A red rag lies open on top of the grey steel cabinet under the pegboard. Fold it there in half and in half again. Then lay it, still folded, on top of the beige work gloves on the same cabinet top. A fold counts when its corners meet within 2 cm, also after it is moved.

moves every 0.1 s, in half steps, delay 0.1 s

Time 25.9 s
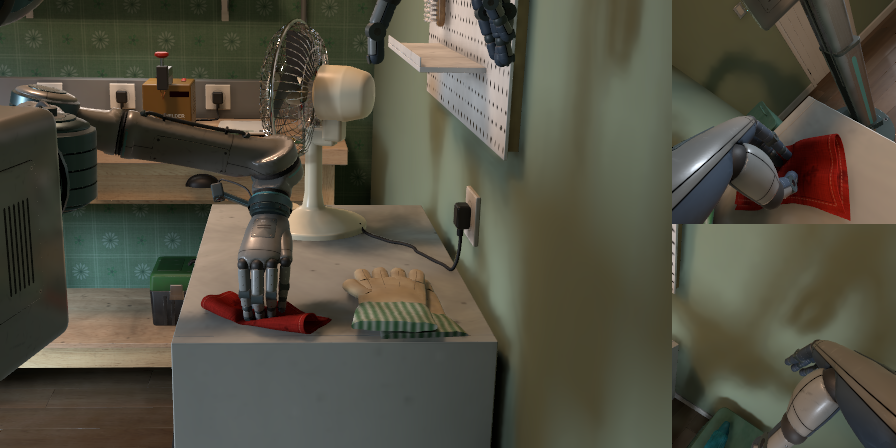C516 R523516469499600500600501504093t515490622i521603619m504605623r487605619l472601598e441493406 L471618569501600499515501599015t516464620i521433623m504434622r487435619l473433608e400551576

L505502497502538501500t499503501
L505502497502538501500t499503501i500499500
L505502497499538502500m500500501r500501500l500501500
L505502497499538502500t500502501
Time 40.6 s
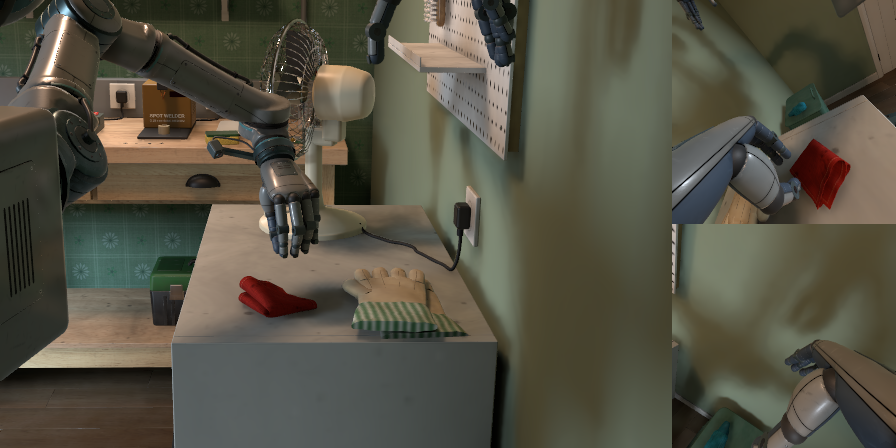C516 R523516469499600500600501504093t515490622i521603619m504605623r487605619l472601598e441493406 L480600587506599487463514592028t515474622i521431623m504431623r487430619l473428608e416515570

L500502500e540472484
Le544474483
Le545476481
L499500502499502502500e544482483
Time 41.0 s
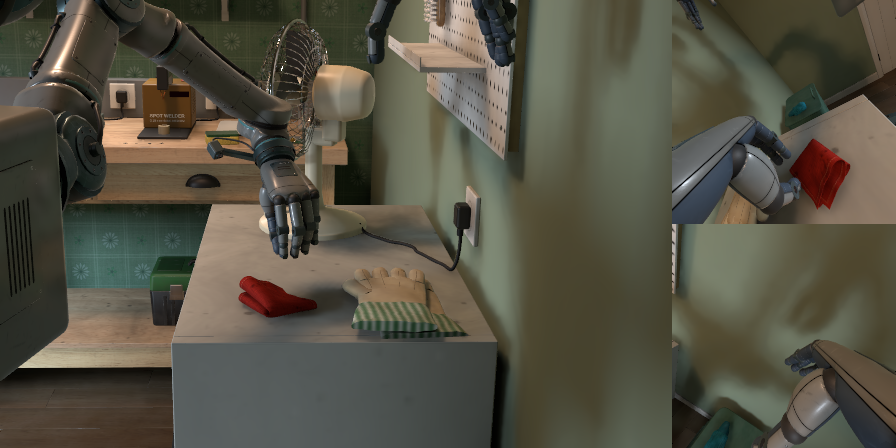C516 R523516469499600500600501504093t515490622i521603619m504605623r487605619l472601598e441493406 L480600587506599487463514592028t515474622i521431623m504431623r487430619l473428608e426509566

L496500502496508499500e528500498
L495500503491518498500
L492502503487526497500
L490504505485530495500
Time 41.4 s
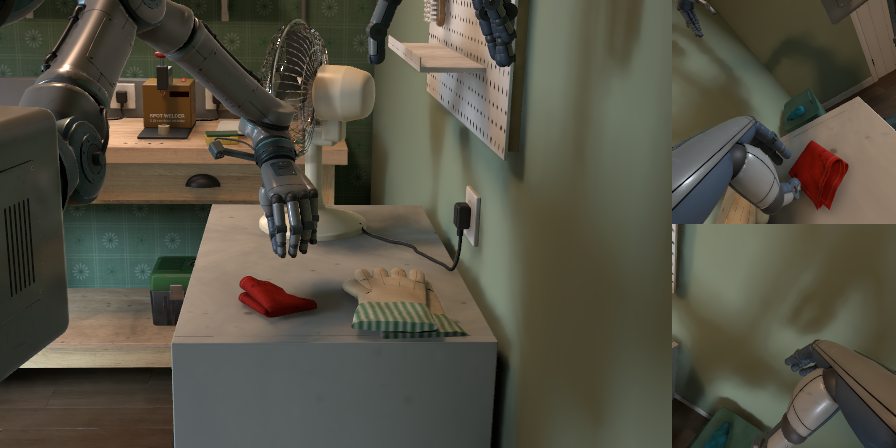C516 R523516469499600500600501504093t515490622i521603619m504605623r487605619l472601598e441493406 L479600587505598482472519594028t515474622i521431623m504431623r487430619l473428608e429513567

L490504505484532497500
L490504505484532500500e519544521
L490506505484532500500e521546518
L490510505484532500500e518550519
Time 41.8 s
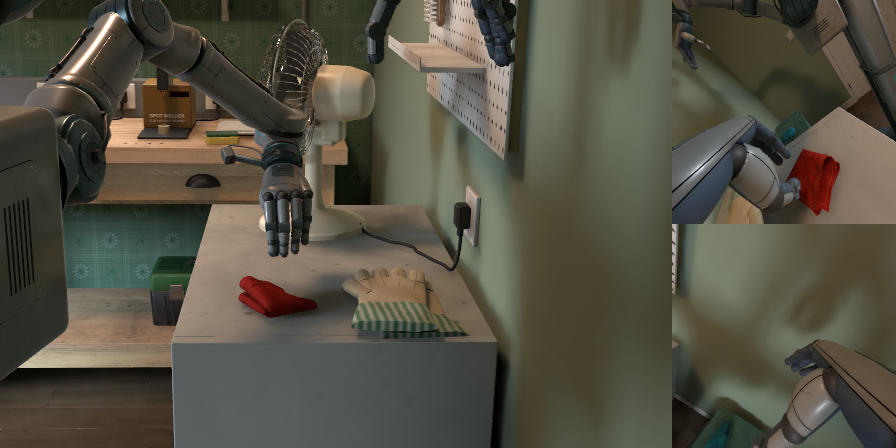C516 R523516469499600500600501504093t515490622i521603619m504605623r487605619l472601598e441493406 L477600588502595470496530595028t515474622i521431623m504431623r487430619l473428608e432522572

L490512505483532501500e520556517
L490516505483532504500
L492526503486532504500
L492536503486530504500e539556504
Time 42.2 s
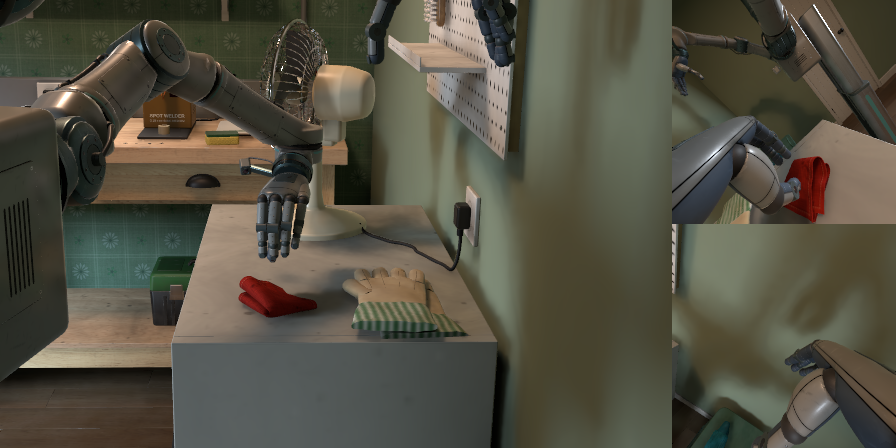C516 R523516469499600500600501504093t515490622i521603619m504605623r487605619l472601598e441494406 L475603589492591459518542589028t515474622i521431623m504431623r487430619l473428608e437535576

L493544502492518503500
L496552502497508500500
L499542502
L499532502
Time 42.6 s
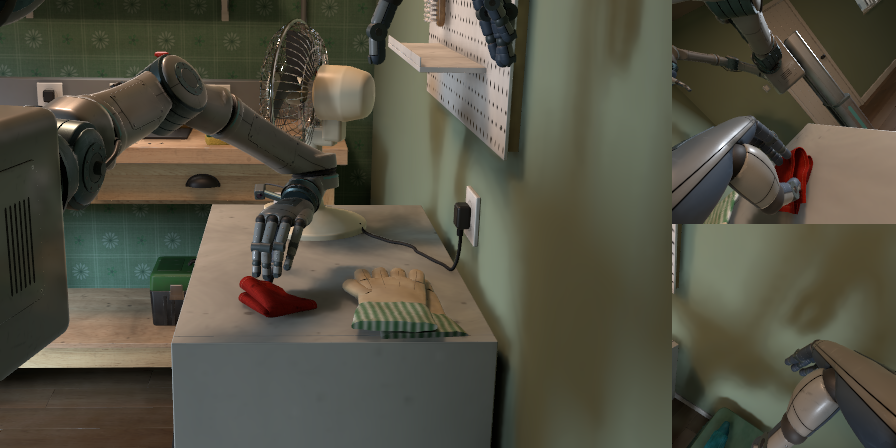C516 R523516469499600500600501504093t515490622i521603619m504605623r487605619l472601598e441493406 L474613589486588455528547584028t515474622i521431623m504431623r487430619l473428608e440545576

L500518500502500501500
hold
Lt500504502
Lt500505502
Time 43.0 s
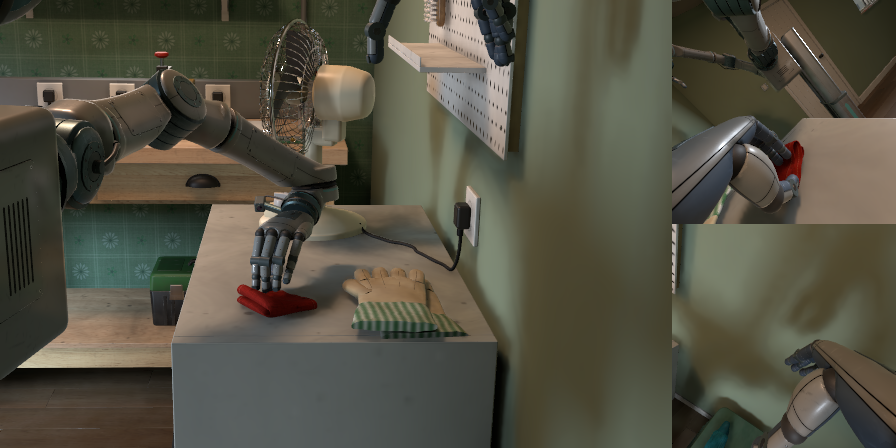C516 R523516469499600500600501504093t515490622i521603619m504605623r487605619l472601598e441493406 L474616589485588456527547584024t515470620i521431623m504431623r487430619l473428608e440547576

Lt499512502i500495500m500495500r500495500l500496499
L500500497504508498500t499516502i500493500m500493500r500493500l500494499
L502498494512516495500t499518502
L504500493517520493500t499518502l500499500
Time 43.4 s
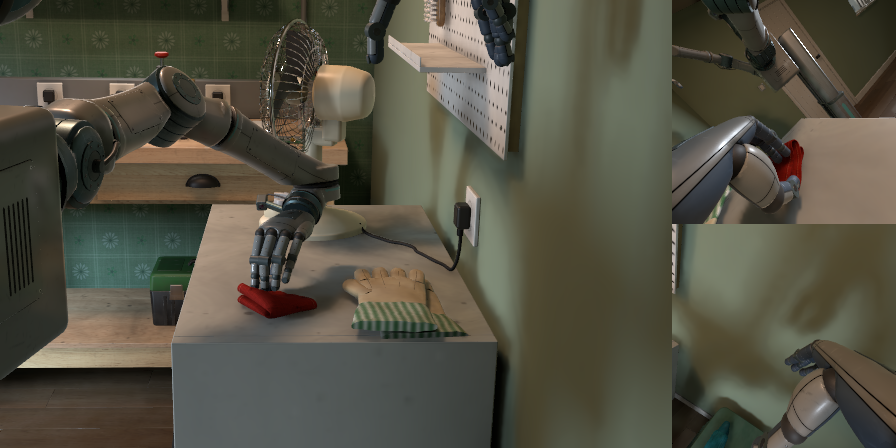C516 R523516469499600500600501504093t515490622i521603619m504605623r487605619l472601598e441493406 L474615589485591460533542584035t516475621i521425623m504425623r487424619l473423607e440544576

L502502494517520493500t499517501
L501504496514518493500t498515501l500501500
L501506498510514495500t499514501m500501500r500503500l500502500e497478495
L500506500505510497500t499500500i500503500m500502499r500506500l500504501
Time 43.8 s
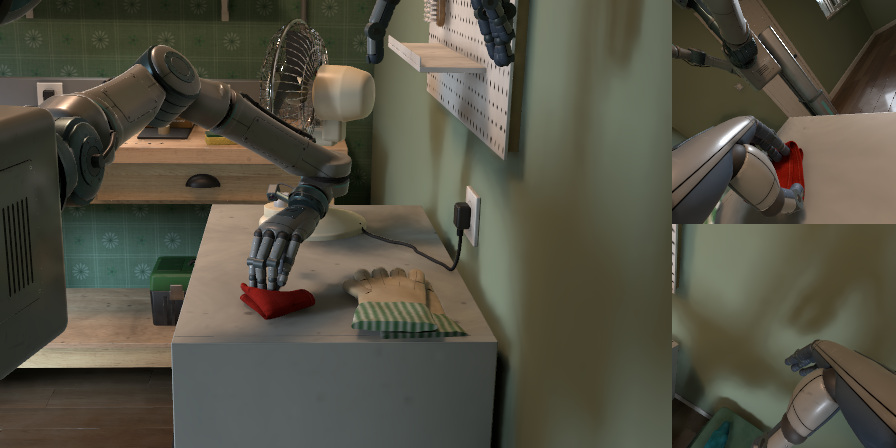C516 R523516468499600500600501504093t515490622i521603619m504605623r487605619l472601598e441493406 L474615588485595472545531583043t516482621i521424623m504424623r487424619l473424607e439538576

L500504500503506497500t500492499i500506500m500504499
L500488500t500488498i500507499m500504499
L500468500500500500500t501489498l500502500
L500454500502496501500t500492499i500505500m500505500r500504500l500505500
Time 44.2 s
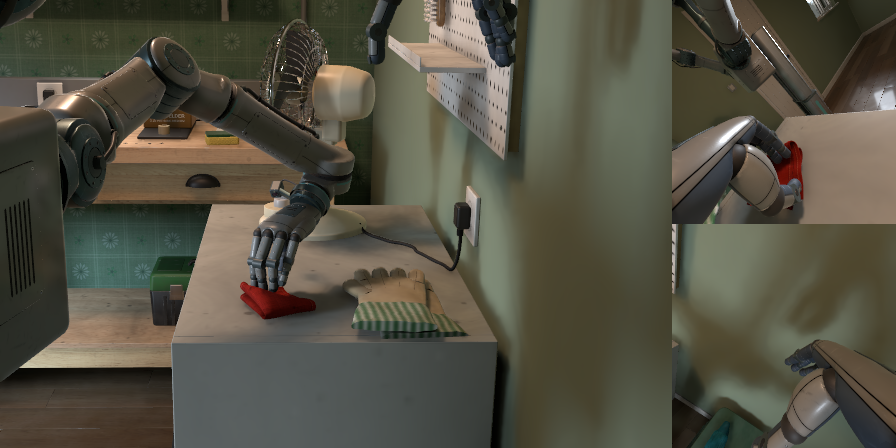C516 R523516469499600500600501504093t515490622i521603619m504605623r487605619l472601598e441493406 L474612588485596474548530583027t516472620i521431622m504428622r487429619l473428608e438534575

L500450497501490498500t500499500r500505500l500505500
L503458497501480498500t499511502i500492501m500495501r500494500l500493499e494460489
L506468500504472498500
L507480501506468500500
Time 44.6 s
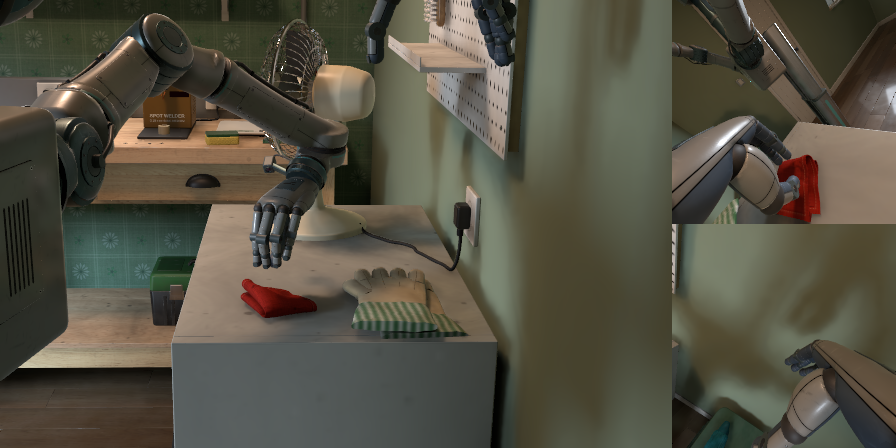C516 R523516469499600500600501504093t515490622i521603619m504605623r487605619l472601598e441493406 L475603588490596475536527589035t515477621i521427623m504427623r487427619l473425607e436526573

L507486501506466500500
L507490498505466497500
L505492497505466497500
L505492497506466500500
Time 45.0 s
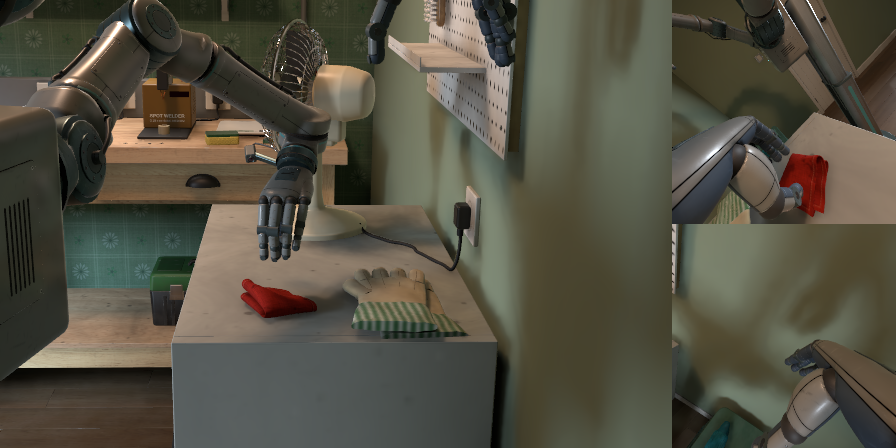C516 R523516469499600500600501504093t515490622i521603619m504605623r487605619l472601598e441493406 L477601588497597477512523597041t515481622i521424623m504425623r487424619l473422607e432521572

L507494498506468500500e489472488
L508496499506468500500
L508498499507466501500
L507498498507468501500
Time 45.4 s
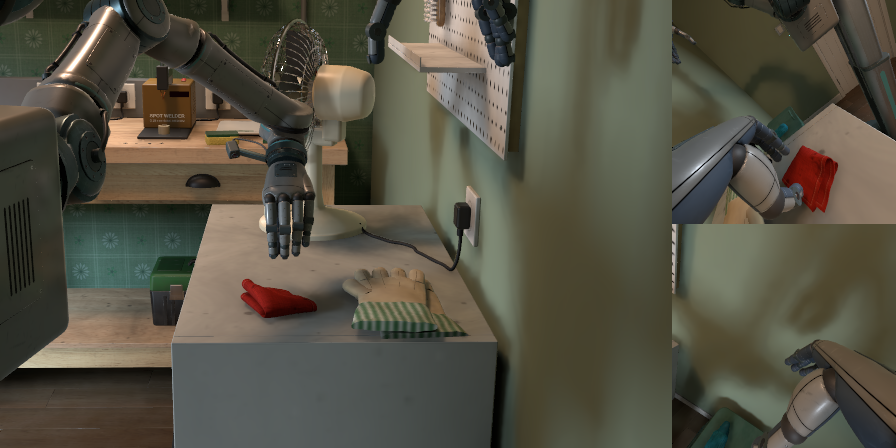C516 R523516469499600500600501504093t515490622i521603619m504605623r487605619l472601598e441493406 L479600587502598482487518598041t515481622i521424623m504425623r487424619l473422607e429515569

L505498497506468500500
L505498497504474501500
L506500500504480501500e496484489
L503500500502488501500
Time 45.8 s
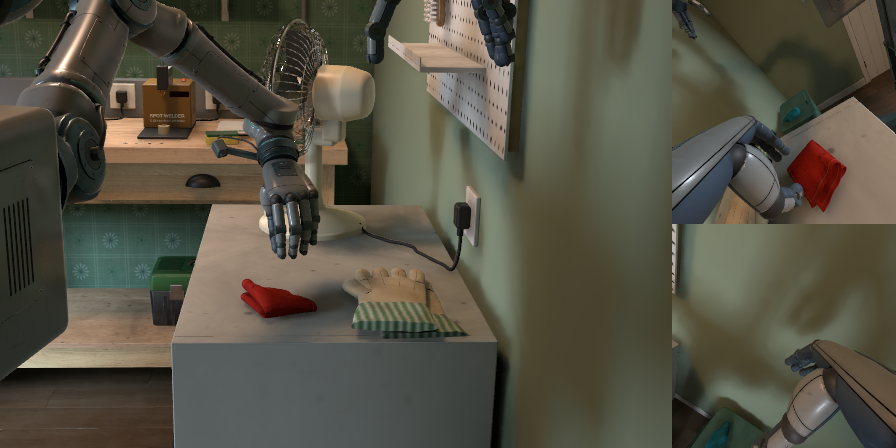C516 R523516469499600500600501504093t515490622i521603619m504605623r487605619l472601598e441493406 L480600587505599487468514594041t515481622i521424623m504425623r487424619l473422607e426510566

hold
L500500500
hold
hold
Le483508507
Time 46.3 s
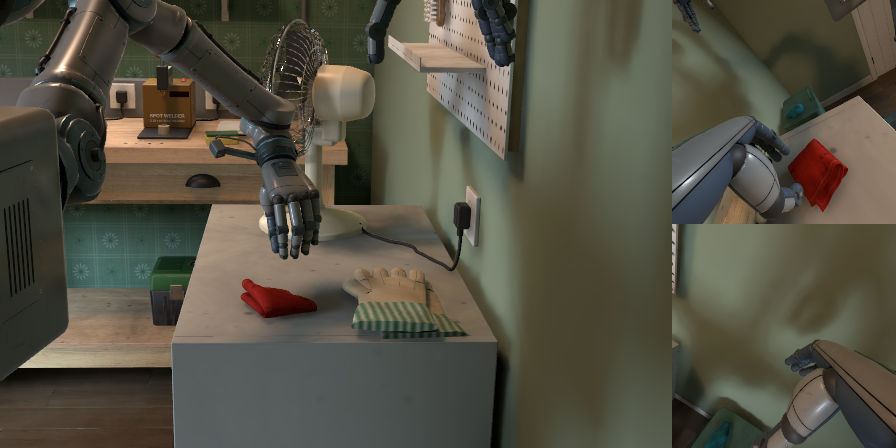C516 R523516469499600500600501504093t515490622i521603619m504605623r487605619l472601598e441493406 L480600587504599487466514593041t515481622i521424623m504425623r487424619l473422607e426510566

Le466518515
Le459526517
L500500500e459530517
Le460532516
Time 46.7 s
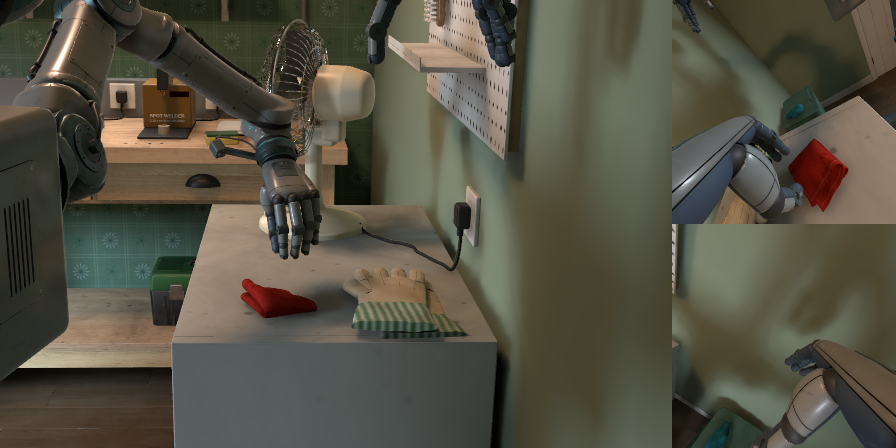C516 R523516469499600500600501504093t515490622i521603619m504605623r487605619l472601598e441493406 L480600587504599487466514593041t515481622i521424623m504425623r487424619l473422607e418515570

Le463534515
L500500500e464536514
L500498500e467538514
Le468540512
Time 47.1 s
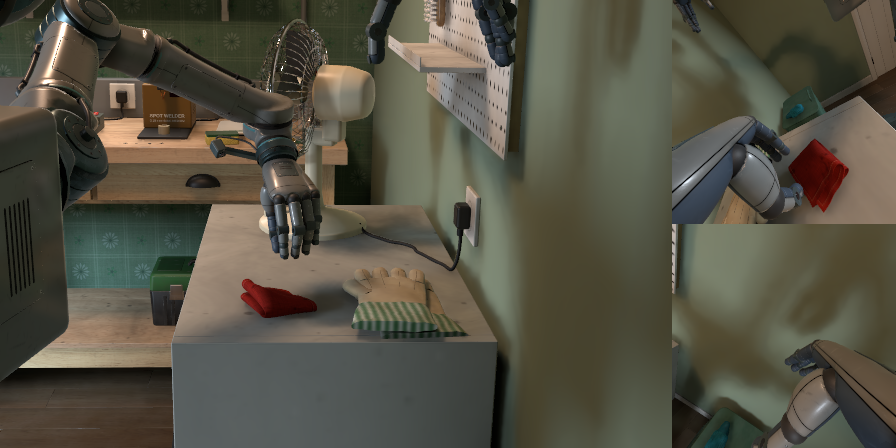C516 R523516469499600500600501504093t515490622i521603619m504605623r487605619l472601598e441493406 L480600587504599487466514593041t515481622i521424623m504425623r487424619l473422607e410523573

L500500500501500498500e472540511
L500500500e474542509
Le477544509
Le479546509
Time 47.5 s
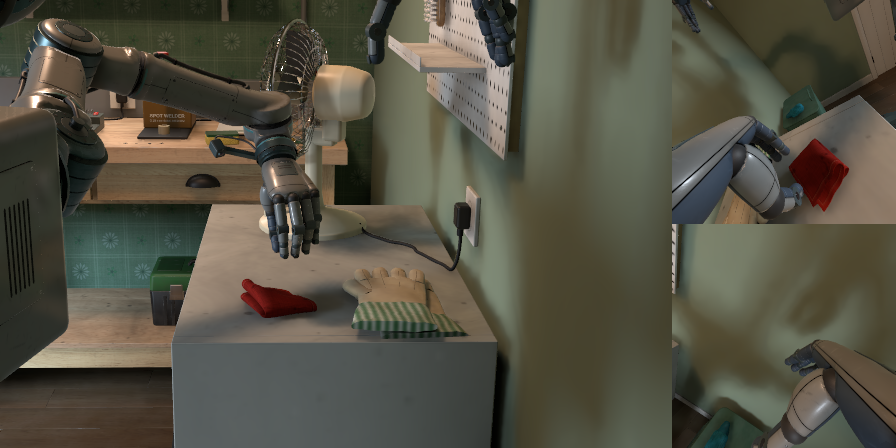C516 R523516469499600500600501504093t515490622i521603619m504605623r487605619l472601598e441494406 L480600587505599487466514593041t515481622i521424623m504425623r487424619l473422607e405532575

Le485546508
Le485546505
L500498500e486548504
L500498500e493546505
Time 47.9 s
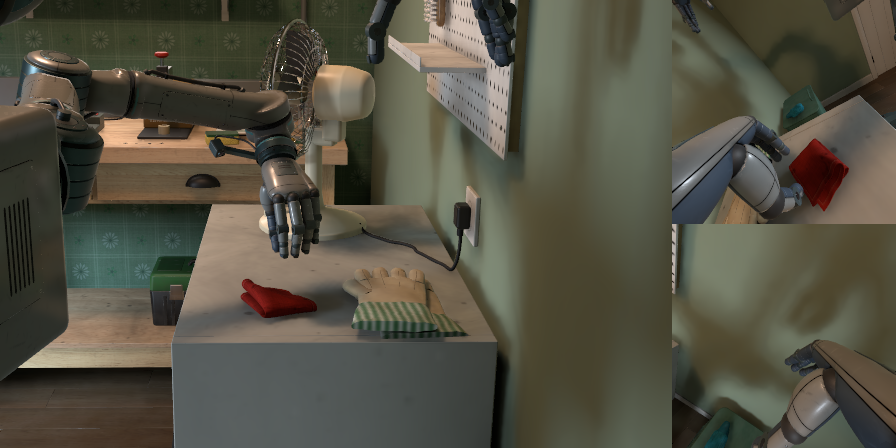C516 R523516469499600500600501504093t515490622i521603619m504605623r487605619l472601598e441493406 L480600587505599487466514593041t515481622i521424623m504425623r487424619l473422607e401543576

Le495548503
L502504489502498501500t500496500i500503500m500501500r500502500l500503501e490536499
L508512467506492502500t501491499i500506500m500502500e478522494
L510520448510488504500t500497500i500503500m500501500
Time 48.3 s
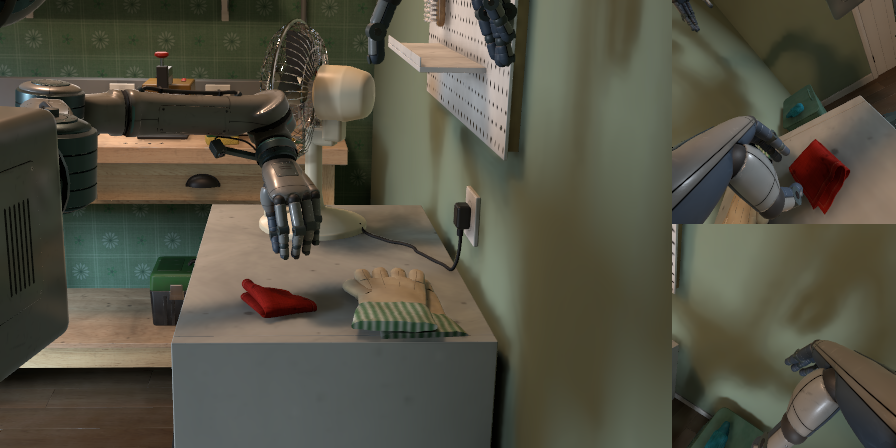C516 R523516469499600500600501504093t515490622i521603619m504605623r487605619l472601598e441494406 L481601584504599489464512592036t515477621i521427623m504426623r487426619l473424607e398551576

L511530441510488504500t500501501i501500500m500501500
L509544450507490504500t499503501i500498500
L506556468504492501500i500499500
L505556485
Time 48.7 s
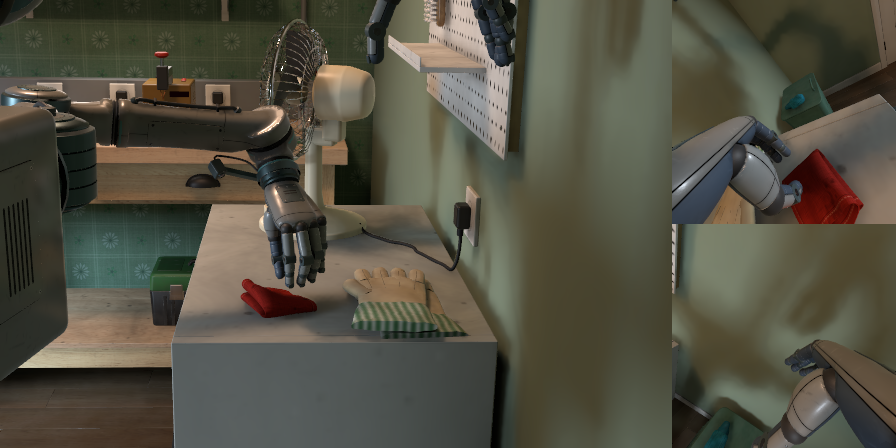C516 R523516469499600500600501504093t515490622i521603619m504605623r487605619l472601598e441493406 L483610574502600495456505590036t515478622i521427623m504426623r487426619l473425608e395552575

L501548496
L499530492500502500500
L500512479500504500500
L499502467500506500500
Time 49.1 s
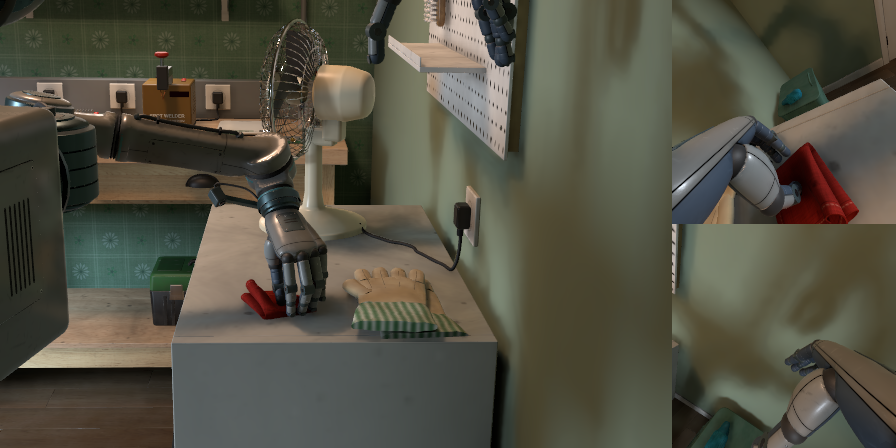C516 R523516469499600500600501504093t515490622i521603619m504605623r487605619l472601598e441493406 L483617571503600495457505590037t514478622i521427623m504427623r487426619l473425608e395553575

L498502466500508500500t501500500
L498502466500508500500
L499502462499508502500
L497502461499510502500
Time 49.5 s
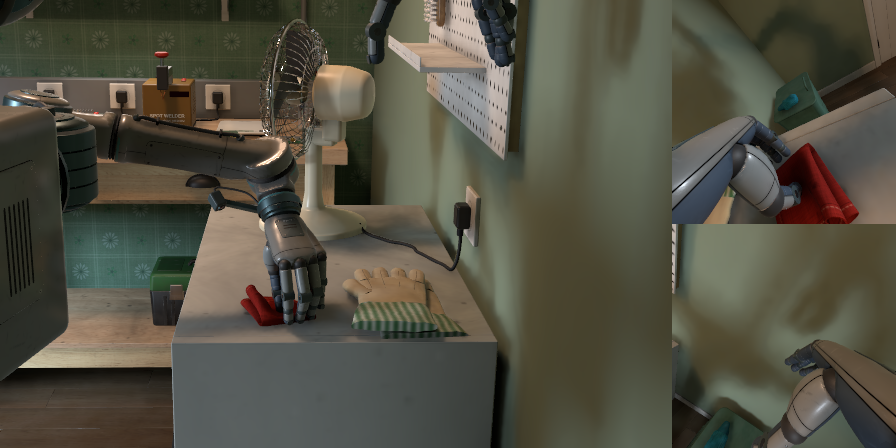C516 R523516469499600500600501504093t515490622i521603619m504605623r487605619l472601598e441493406 L483617563502600495463505593037t514479622i521427623m504427623r487426619l473425608e395553575

L498502459500512500500t502499500
L497502458498514499500
L497502455498514499500
L498502453499516502500t501499500
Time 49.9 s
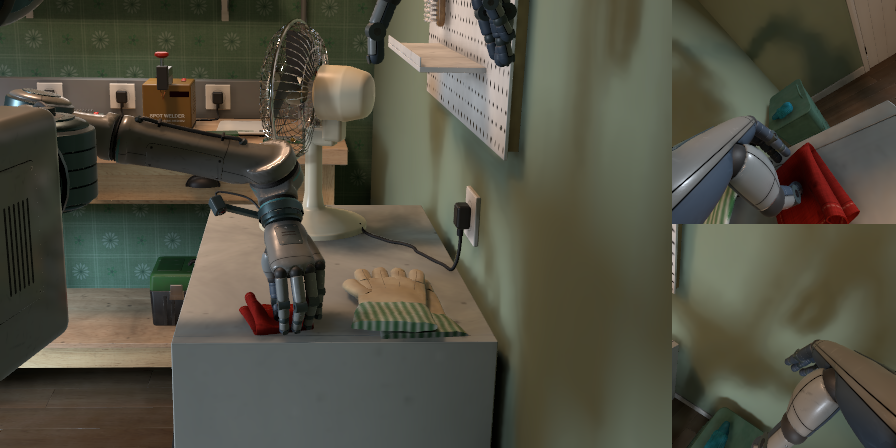C516 R523516469499600500600501504093t515490622i521603619m504605623r487605619l472601598e441493406 L482617554502600495472505596037t515478622i521427623m504427623r487426619l473425608e395553575

L496502452499518502500e510510504
L496502452500518500500e513512503
L495502456500518500500t501499500
L498502466503514500500
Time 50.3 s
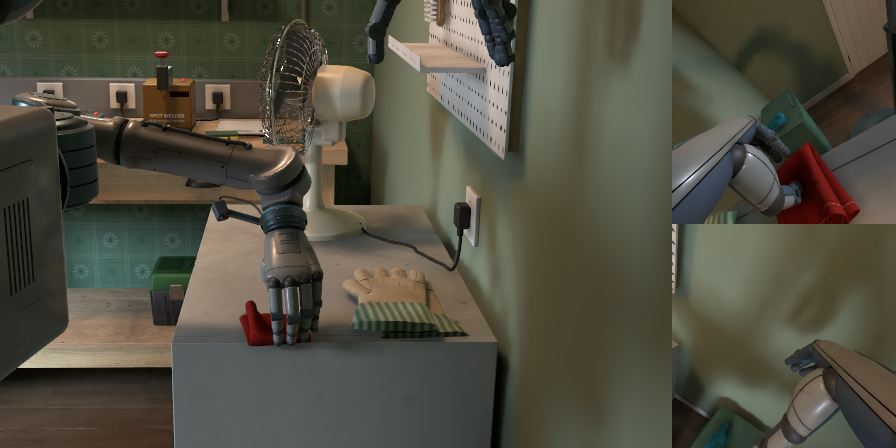C516 R523516469499600500600501504093t515490622i521603619m504605623r487605619l472601598e441493406 L482617544501600496484504599037t515478622i521427623m504427623r487426619l473425608e398554576

L499504480511508502500t501498500
L499506489523502504500t500498500
L501510490530500505500
L502510491536500504500t500499500
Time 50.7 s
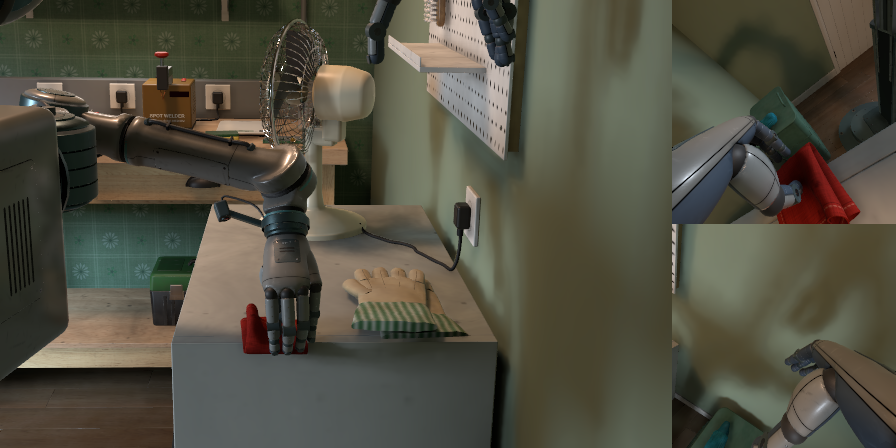C516 R523516469499600500600501504093t515490622i521603619m504605623r487605619l472601598e441493406 L481618541499599511488489599036t515478622i521427623m504427623r487426619l473425608e401552577

L501510493536500504500
L501510493536500504500
L502510494536500504500
L501510496537500503500
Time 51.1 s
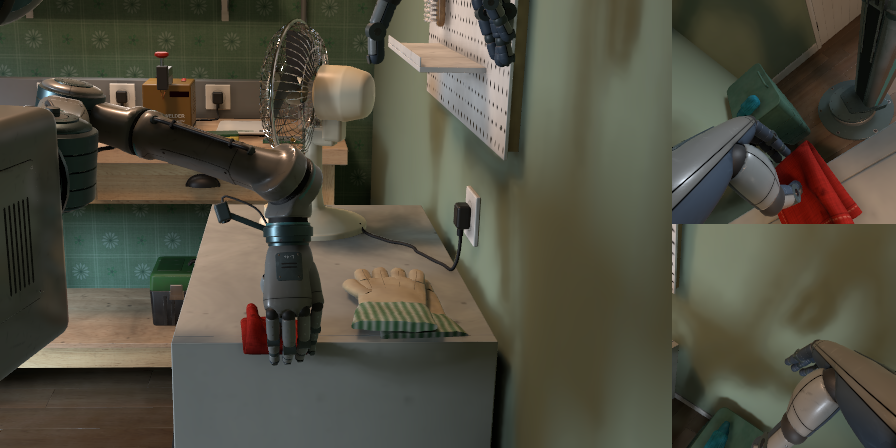C516 R523516469499600500600501504093t515490622i521603619m504605623r487605619l472601598e441493406 L481620541495592538489461592036t515478622i521427623m504427623r487426619l473425608e408549578

L501512496537500503500
L501512496537500503500
L501510496536500504500t499500500
L500510497536500504500
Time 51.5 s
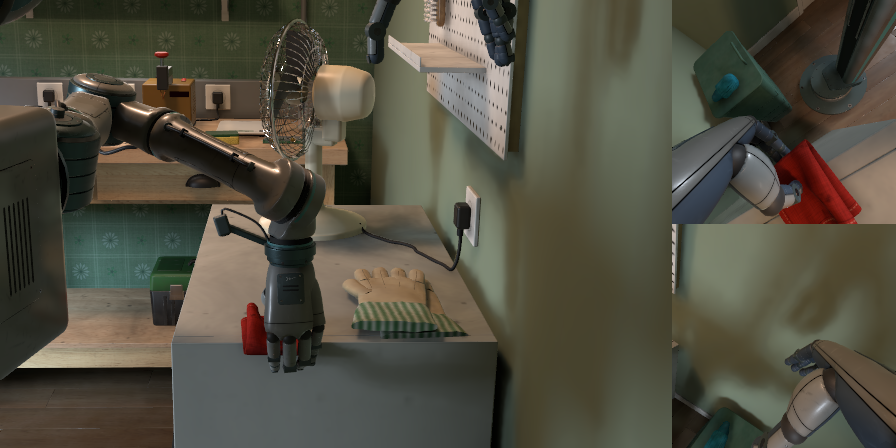C516 R523516469499600500600501504093t515490622i521603619m504605623r487605619l472601598e441493406 L481622541493578562490437577036t516477622i521427623m504427623r487426619l473425608e419548579

L500512500536500504500
L500510500531500503500
L500508500526500504500
L500506500517500502500
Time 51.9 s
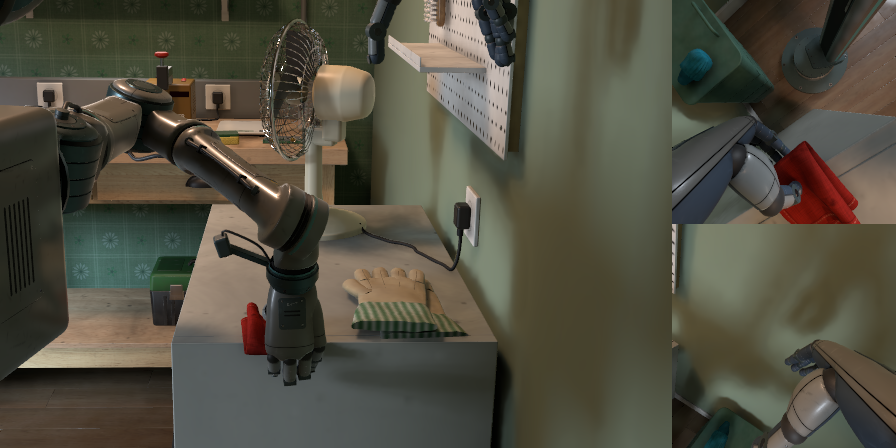C516 R523516469499600500600501504093t515490622i521603619m504605623r487605619l472601598e441493406 L481623542491560579493420560036t515478622i521427623m504427623r487426619l473425608e432550579

hold
hold
L499498502t500496500i500505500m500503500r500503500l499503500
L499494504t500495500i500506500m500505500r500505500l499505500
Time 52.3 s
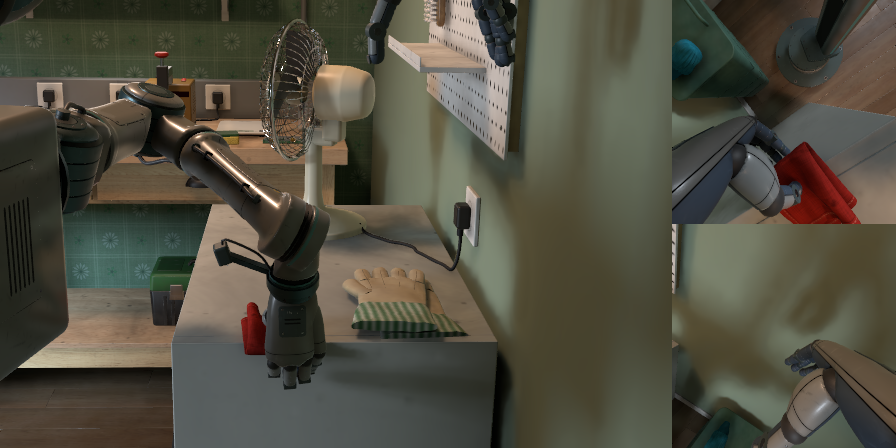C516 R523516469499600500600501504093t515490622i521603619m504605623r487605619l472601598e441493406 L481623542491558581492418557035t515477622i521428623m504427623r487427619l473426608e433551578

L499492504t500495500i500507500m500505500l500505500
L500494503t500495500i500507500m500505500r500505500l500506500
L500494503502500501500t500496500i500507499m500505500r500505500l500506500
L500494503t500496500i500506499m500505500r500505500l500505500
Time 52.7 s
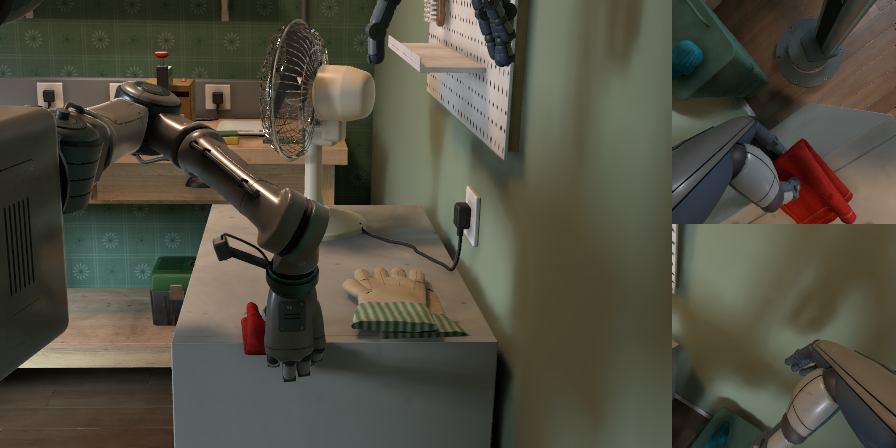C516 R523516469499600500600501504093t515490622i521603619m504605623r487605619l472601598e441493406 L481622543491557581493418557021t515472622i521437623m504434623r487433619l472433608e432551578

L500494503t500495500i500504499m500505500r500505500l500505500
L500494503t500495500m500505500r500505500l500504500
L499494502t500495500m500505500r500505500l500504500
L499496502t500495500m500505500r500505500l500504500
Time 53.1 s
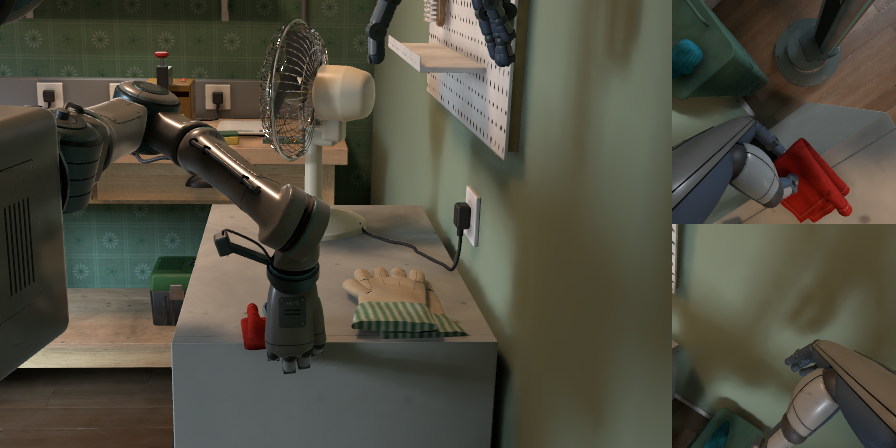C516 R523516469499600500600501504093t515490622i521603619m504605623r487605619l472601598e441493406 L481620543490557581493418557011t515466622i521441622m504440623r487440619l472439608e431550579

L500496503t500495500i500499501m500505500r500505500l500504500
Lt500495500i500494501m500505500r500505500l500505500
Lt500495500m500505500r500505500l500505499
L499496502497500500500t500494500m500505500r500505500l500505499
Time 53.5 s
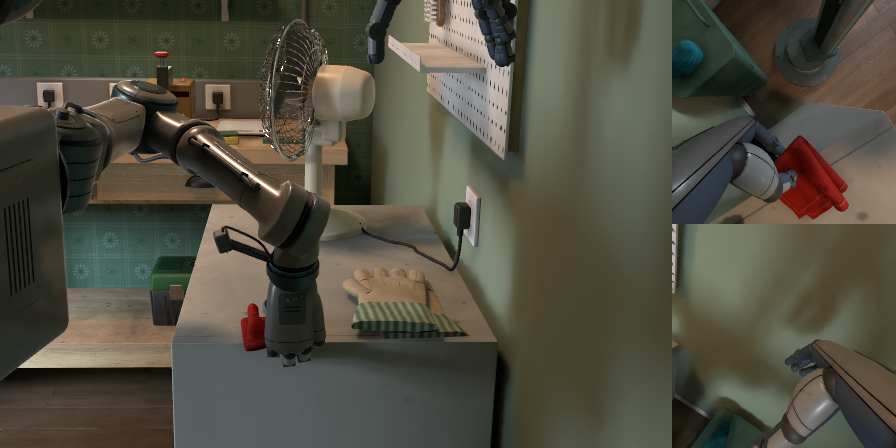C516 R523516469499600500600501504093t515490622i521603619m504605623r487605619l472601598e441493406 L481620544490557581493418557006t515462623i521436623m504446623r487446619l472444607e431550579

L499484502490498499500t500494499m500506500r500505500l500504499
L499472504481498497500t500493499m500506499r500505500l500501500
L498460509474496496500t500493499m500502499l500503499
L498452511467494495500t500493499
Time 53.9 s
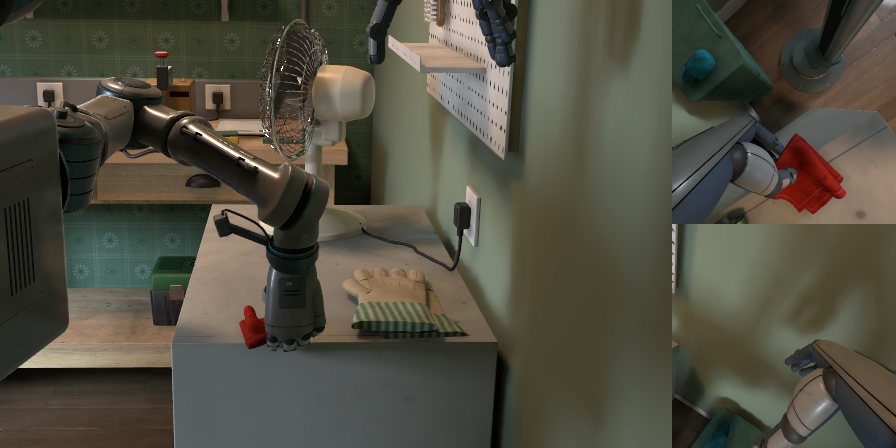C516 R523516469499600500600501504093t515490622i521603619m504605623r487605619l472601598e441493406 L481615544490567573491426567003t515459623i521435623m503448624r487452619l472448607e422548579

L500452513466490494500t500494497i500504499m501505498r500499500l500501500
L503456515466488494500t501489495i500507499m501508497l500499501
L508460518467486495500t501484492i500510498m501510496
L514464520468484494500
